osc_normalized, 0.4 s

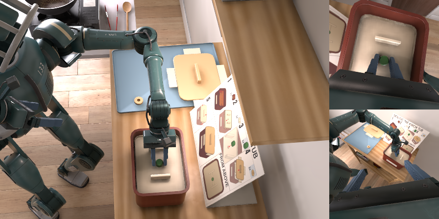R 314 -97 447, 31 67 -67, 94 -14 30, 110. L 573 103 113, 29 -39 -88, -80 -60 0, 30. Base. Camera 880 -430 1340, -28 49 -82, 84 54 4

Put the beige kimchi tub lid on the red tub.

[0.000, 0.000, 0.000, 0.000, 0.000, 0.000, -1.00, -0.004, 0.018, 0.019, 0.000, 0.013, 0.000, 0.19, 0.000, 0.000, 0.000]
